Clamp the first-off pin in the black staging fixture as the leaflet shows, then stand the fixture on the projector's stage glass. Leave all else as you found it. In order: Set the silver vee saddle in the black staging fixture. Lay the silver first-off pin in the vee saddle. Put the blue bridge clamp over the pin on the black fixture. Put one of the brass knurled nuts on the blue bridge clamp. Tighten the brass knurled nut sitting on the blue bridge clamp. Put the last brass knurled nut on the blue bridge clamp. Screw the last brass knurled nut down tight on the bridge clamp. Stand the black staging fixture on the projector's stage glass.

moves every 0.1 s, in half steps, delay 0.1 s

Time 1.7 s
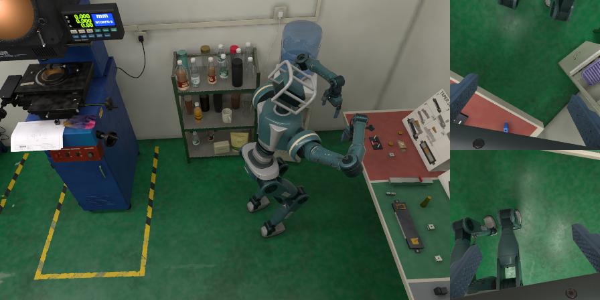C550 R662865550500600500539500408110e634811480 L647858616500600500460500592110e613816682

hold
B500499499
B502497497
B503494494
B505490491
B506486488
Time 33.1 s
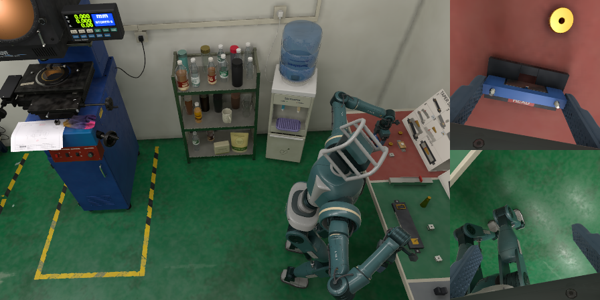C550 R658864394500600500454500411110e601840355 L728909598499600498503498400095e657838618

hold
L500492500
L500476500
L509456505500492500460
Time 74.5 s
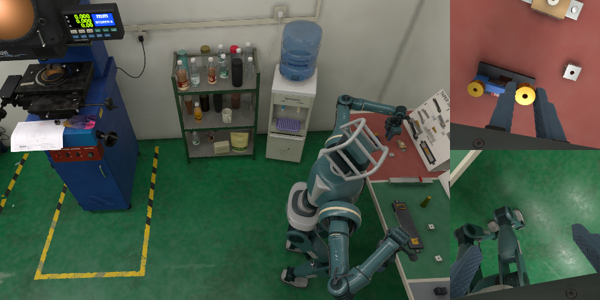C550 R658864394500600500454500411110e602840355 L736894590500600501515501401022e665843617

L471530492500478500500
L487520496500488500500
hold
hold
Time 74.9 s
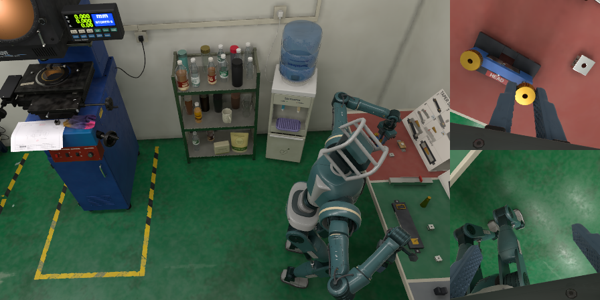C550 R658864394500600500454500411110e602840355 L729899589500600500532500405022e659839618

L500500500
hold
L500504502
L498506502
L498508502
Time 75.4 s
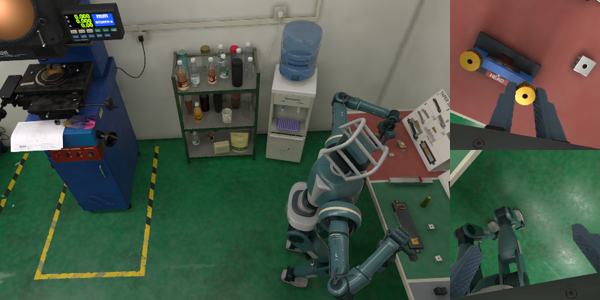C550 R658864394500600500454500411110e602840355 L729900589500600500532500405022e659839618

L498510500
L500510500
L500510500
L500510500
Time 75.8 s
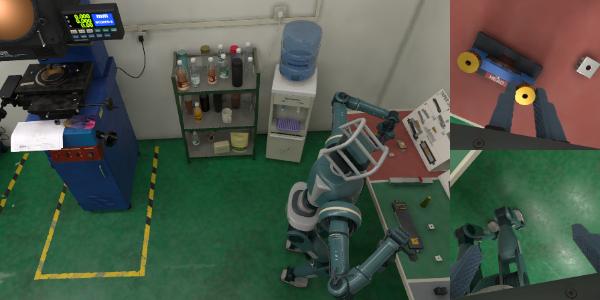C550 R658864394500600500454500411110e602840355 L729902589500600500532500405022e659839618

L500508500
hold
hold
L500500500500544500500
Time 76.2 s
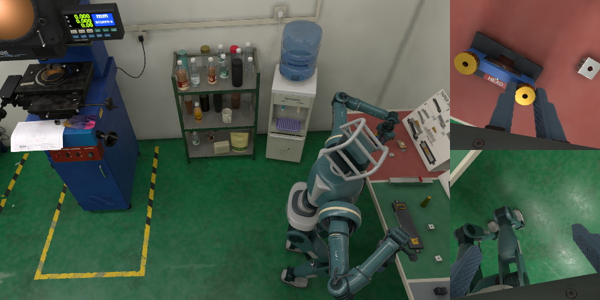C550 R658864394500600500454500411110e602840355 L729903589500600500532500405022e659839618

L500500500500590502500
L500500500500610502500
L502500498500610500500
L502498498500610500500
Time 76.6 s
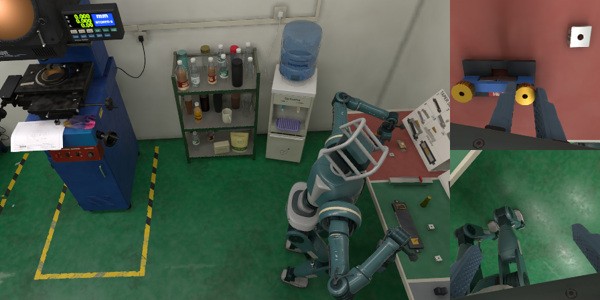C550 R658864394500600500454500411110e602840355 L729904589500600500471500404022e660839618

L502498498498612500500
L500498498498612502500e502504500
L498498498500612502500
L498498498500610500500
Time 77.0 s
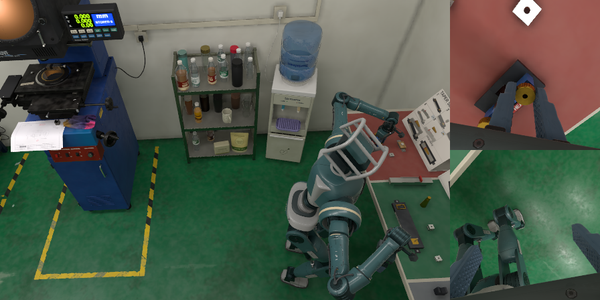C550 R658864394500600500454500411110e602840355 L729904589500600500410500456022e660839618

L498498498500612502500
L498498498500612502500
L498498498498612502500e502506500
L498498498500610502500
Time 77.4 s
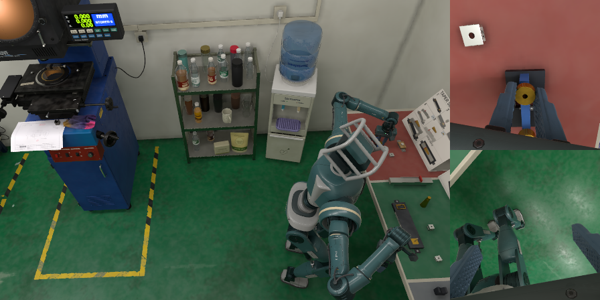C550 R658864394500600500454500411110e601840355 L729904589500600500406500535022e659838618

L498498498500612502500
L498498500500612502500
L498498502500612502500
L498498502500612502500
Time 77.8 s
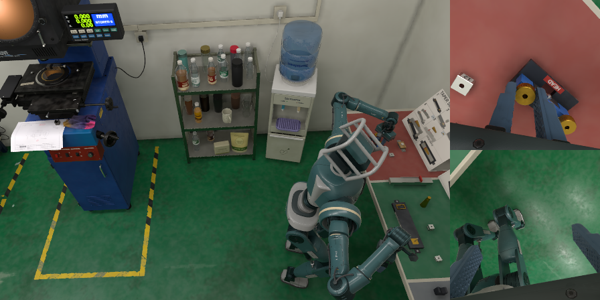C550 R658864394500600500454500411110e601840355 L729904588500600500462500592022e659839618

L498498502500596502510
L500498502502520500509
L500498500502438500500
L502500498500396500500e500508502
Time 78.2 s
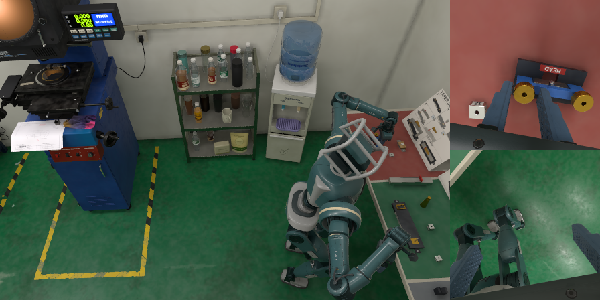C550 R658864394500600500454500411110e601840355 L728903589500600500498500600031e659838618

L502502498500388500500
L502502500502388498500
L500502500502386500500
L500498500500388498500
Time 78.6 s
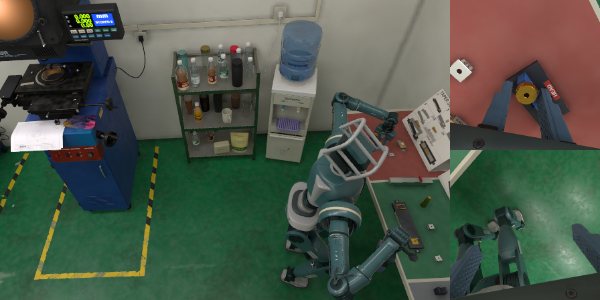C550 R658864394500600500454500411110e602840355 L729904589500600501426500567031e659839618

L502500500500388498500
L500500500500388498500
L500500502500388500500
L500500502500386500500
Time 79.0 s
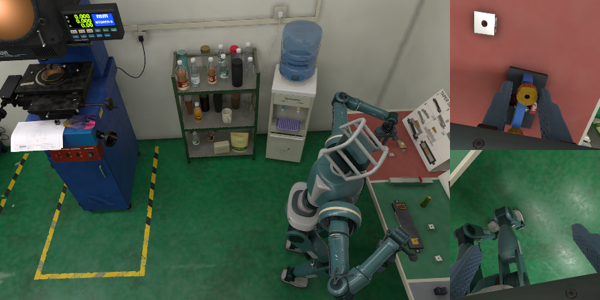C550 R658864394500600500454500411110e602840355 L729903588500600500400500491031e659839618

L502500500500388498500e502504500
L500500500500388498500
L500500500500388498500
L500500502500388500500
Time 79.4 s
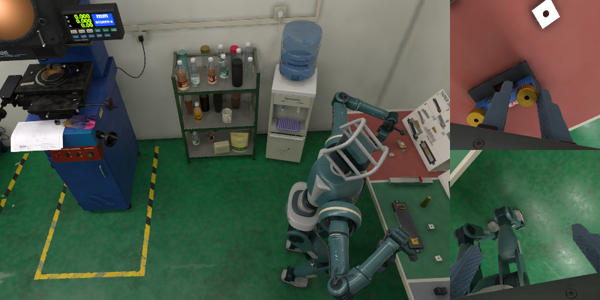C550 R658864394500600500454500411110e602840355 L729903589500600500439500420031e659839618

L500500502500388500500
L500500500502386500500
L498500500502386500500e500504500
L500500500500386498500
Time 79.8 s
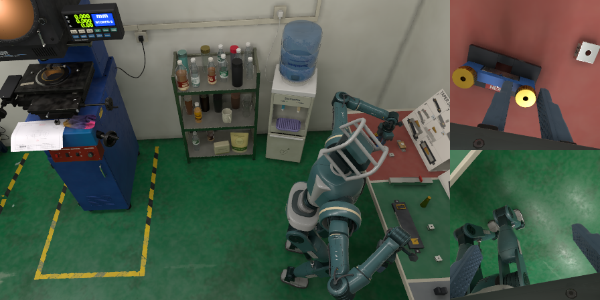C550 R658864394500600500454500411110e602840355 L729903589500600500518500402031e659838617

R500500500 L500500500500388498500
L500498500500388500500
L498500498500386500500
L498500500500388500500
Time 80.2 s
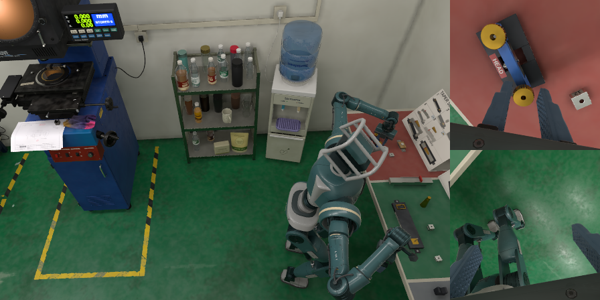C550 R658864394500600500454500411110e601840355 L729903589500600500585500447031e659838617

L500500500500388498500e502504500
L502500500502386498500
L500500498500388500500
L500500500500388500500
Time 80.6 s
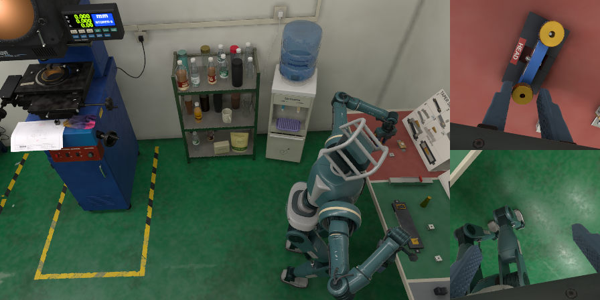C550 R658864394500600500454500411110e602840355 L729903589500600500597500526031e659838618

L500500500500394500500
L500500500500434500500
L500500500500476500500
hold
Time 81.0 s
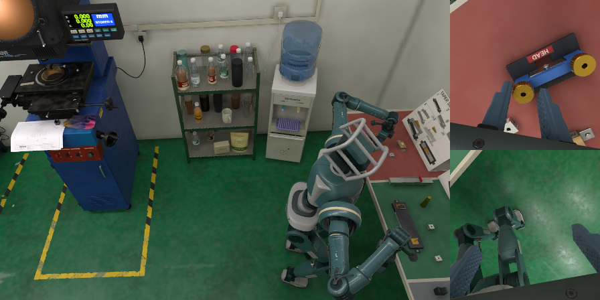C550 R658864394500600500454500411110e602840355 L729903589500600500565500576031e659838617

hold
L500500500500546500485
L500500500500592500500
L500500500500612500500
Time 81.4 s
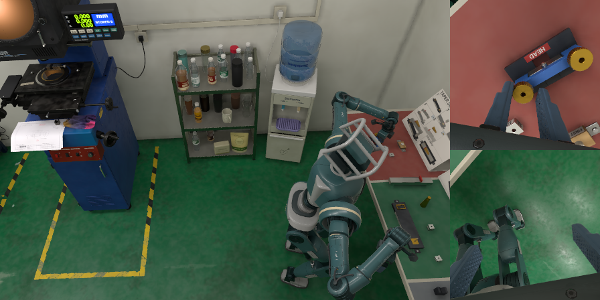C550 R658864394500600500454500411110e602840355 L729903589500600500580500560024e659838617

L500500502500612500500e502506500
L500500502500612500500
L502500502500612500492
L500500502500612502500
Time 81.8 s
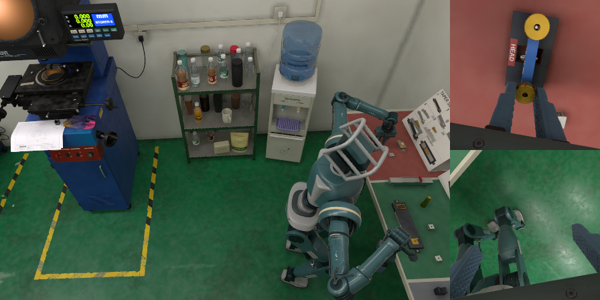C550 R658864394500600500454500411110e602840355 L729903589500600500598500482022e659838618

L500500502500614502500
L500500502500614500500
L500502502500612500500
L500500502500612500500
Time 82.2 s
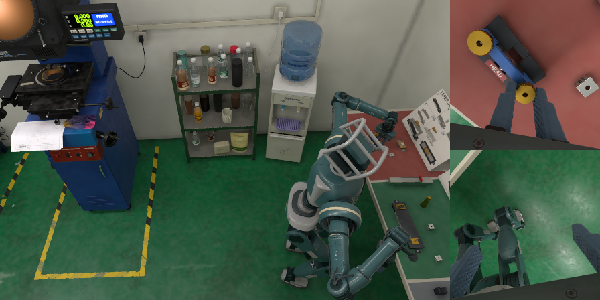C550 R658864394500600500454500411110e602840355 L729903589500600499553499415022e659838618

L502500502500612502500e500510502
L502500502502612502500
L502502500502614500500
L500502498500614500500
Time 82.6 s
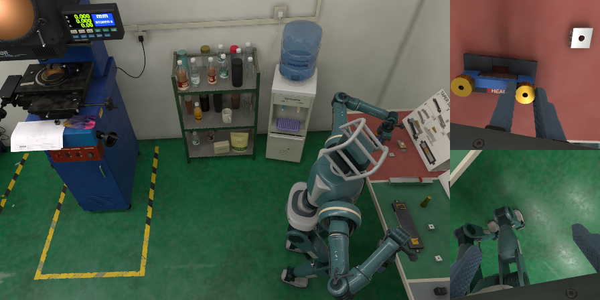C550 R658864394500600500454500411110e602840355 L729903589500600500474500403022e659839618

L500500498500614502500
L500500500500612502500
L500500500500612502500
L498500500500614500500
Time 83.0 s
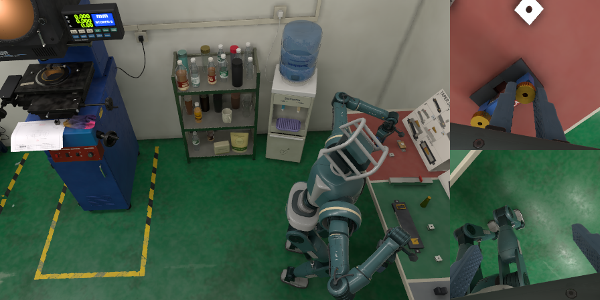C550 R658864394500600500454500411110e602840355 L729903589500600500412500453022e659839618

L498500498500614502500
L498500498500612502500
L500500500498612502500e498510502
L500500500500612502500
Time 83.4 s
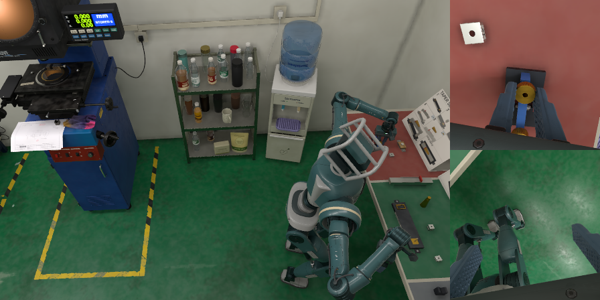C550 R658864394500600500454500411110e602840355 L729903589501600500406501534022e659838618

L500500500500612502500
L500500500500612502500
L500500500500614502500
L500500500500612502500
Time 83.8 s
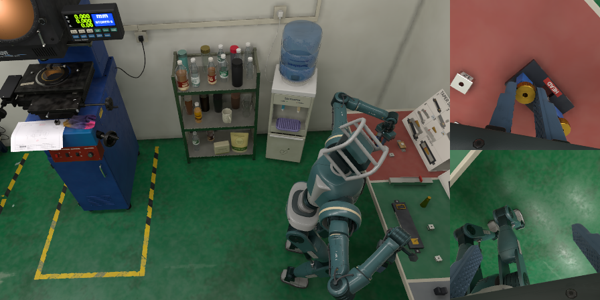C550 R658864394500600500454500411110e602840355 L729903589501600500461501592022e659839618

L498500500500598502510
L498500500502520502509
L500500500502438500500
L500500500500396500500
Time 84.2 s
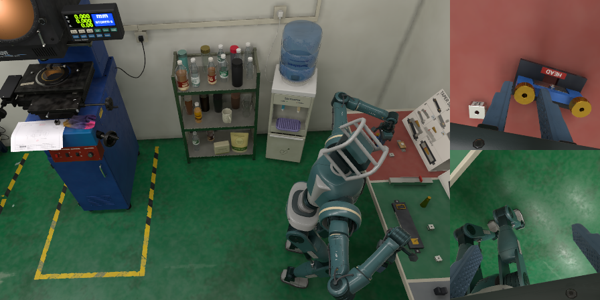C550 R658864394500600500454500411110e602840355 L729903589500600500498500600031e659839618

L500500500500388500500
L500500500500386500500
L500500500500388498500e500506500
L500500502502388498500
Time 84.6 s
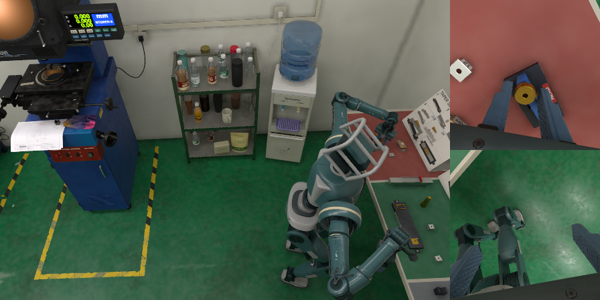C550 R658864394500600500454500411110e602840355 L729904589500600500426500567031e659839618

L500500500500388500500
L500500500500388500500
L500500500500388498500
L500500500500388498500
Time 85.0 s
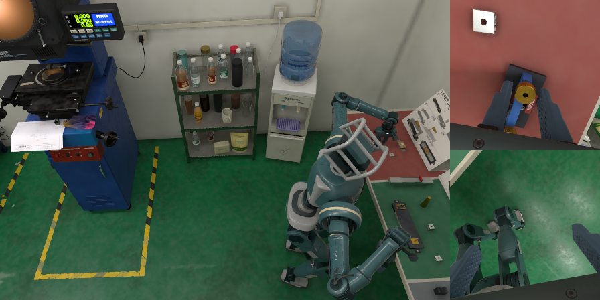C550 R658864394500600500454500411110e602840355 L729903589500600500400500491031e659839618

L500500500500388500500
L500500500500388500500
L500500500502388500500
L500500500502386498500e500504500
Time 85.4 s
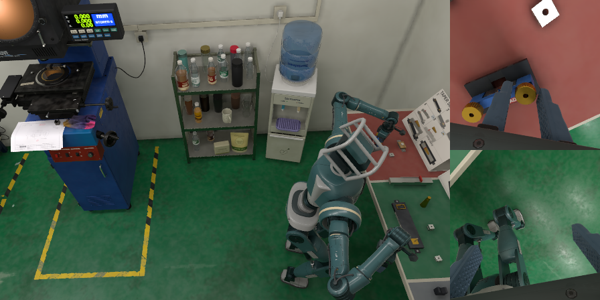C550 R658864394500600500454500411110e602840355 L729904589500600500439500421031e659838618

L500500498500386498500
L500500500500388498500
L500500500500388500500
L500500500500386500500
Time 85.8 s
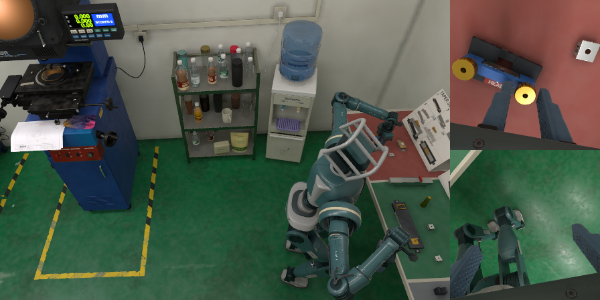C550 R658864394500600500454500411110e602840355 L729904589500600500517500401031e659839618

L500500500500388500500
L500500500502386500500
L500500500502388498500
L500500500500388498500e500504500
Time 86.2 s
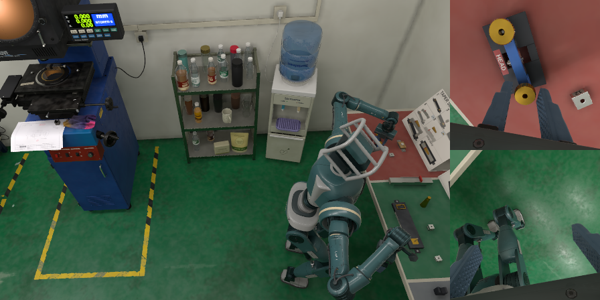C550 R658864394500600500454500411110e602840355 L729904589500600500584500446031e659838617

L500500500500388498500
L502500500500386500500
L500500500500388500500
L500500500500388500500
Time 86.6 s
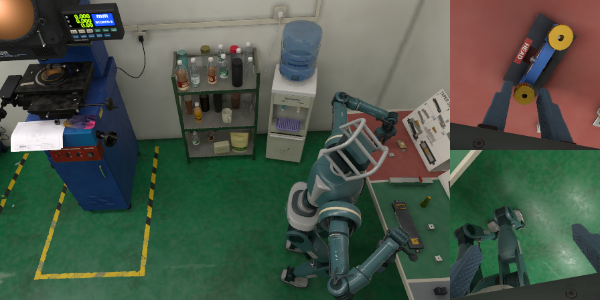C550 R658864394500600500454500411110e602840355 L729903589500600500597500525031e659838618

L500500500500394498500
L500500500500432500500
hold
L500500500500496500500
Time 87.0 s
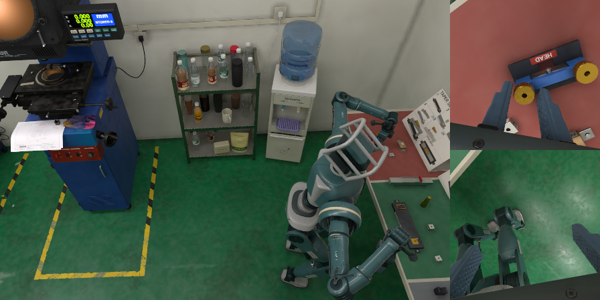C550 R658864394500600500454500411110e602840355 L729903589500600500565500576031e659838617

hold
hold
L500500500500548500485
L500500500500594500500e502508500
L500500500500612502500
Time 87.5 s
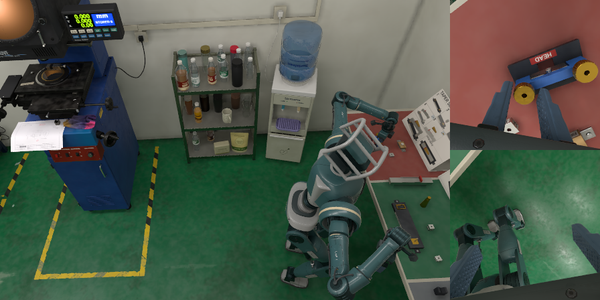C550 R658864394500600500454500411110e602840355 L729904589500600500574500568030e659838617

L500500500500612502500
L500502500500612500500
L500502500500612500492
L500500500500614502500
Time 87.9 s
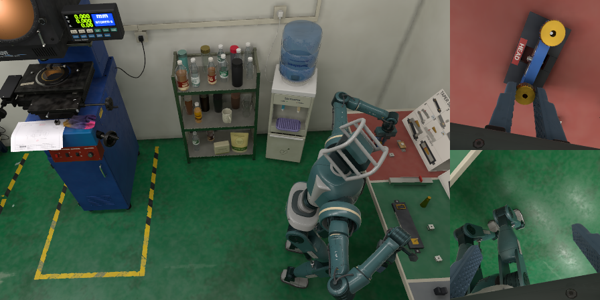C550 R658864394500600500454500411110e601840355 L729904589500600500600500493022e659838618

L500500500500614502500
L500500500500612502500
L500502500500612502500
L500502500500612502500
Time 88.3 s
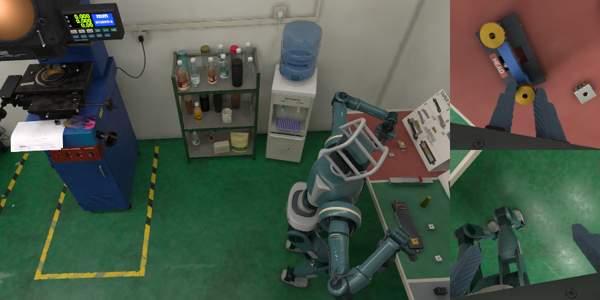C550 R658864394500600500454500411110e601840355 L729904589501600500562500421022e659838617

L498502500500614502500e500510502
L498500500500612502500
L500500500500612502500
L500500500502614502500
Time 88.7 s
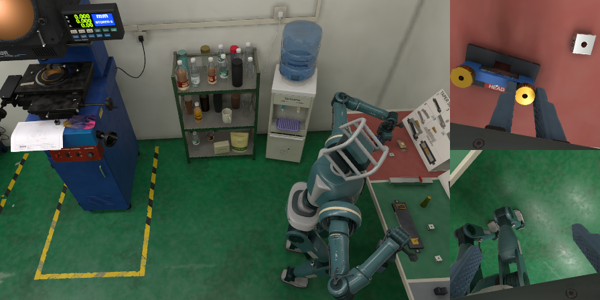C550 R658864394500600500454500411110e602840355 L729904589500600499484499401022e659839618

L500500500500614502500
L500500500500614500500
L500500502500612500500
L500500502500612500500
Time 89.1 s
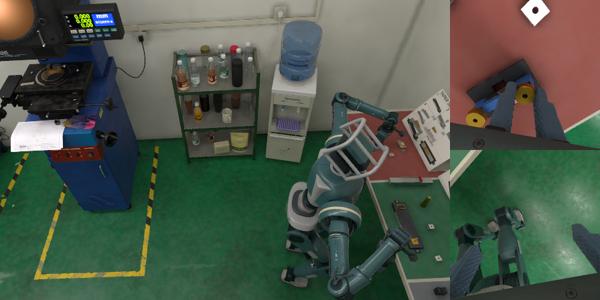C550 R658864394500600500454500411110e602840355 L729904589500600500416500445022e659839618

L500500502500614500500
L500500502500614502500
L500500502500614502500
L500500502500612502500e502506500
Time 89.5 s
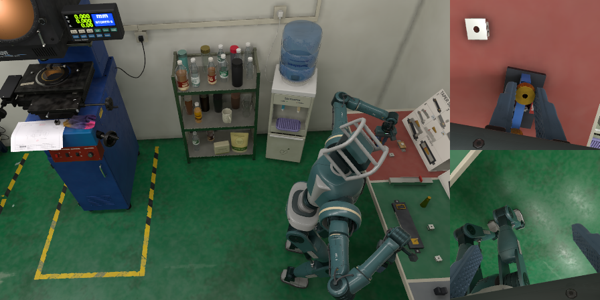C550 R658864394500600500454500411110e602840355 L729904589500600500403500525022e659838618

L500502502500614500500
L500502502500612500500
L500502502500612502500
L502500500502612502500
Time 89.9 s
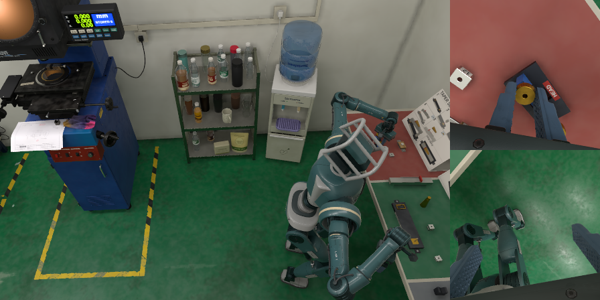C550 R658864394500600500454500411110e601840355 L729904589501600499453501588022e659839618

L502500500502598502510
L500502500502522500509
L500502500500438500500
L500500500500396500500e498506502
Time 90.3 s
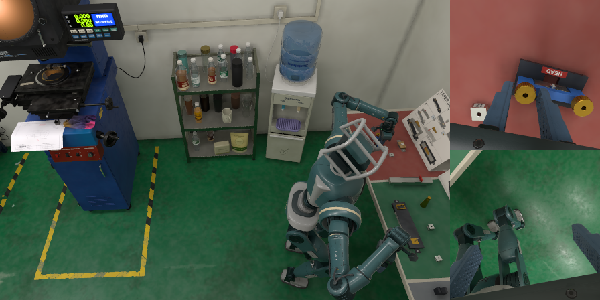C550 R658864394500600500454500411110e602840355 L729904589500600500507500600031e659839618

L500500500500386500500
L500500500502386500500
L498500500502388500500
L500500500500388498500
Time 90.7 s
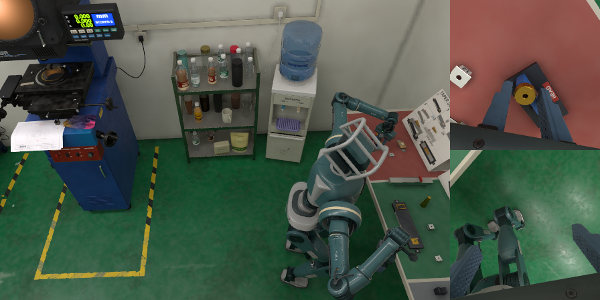C550 R658864394500600500454500411110e602840355 L729904589500600500434500575031e659839618

L500500500500386498500
L500500500500388498500
L500500500500388500500
L500498500500388500500e502504500
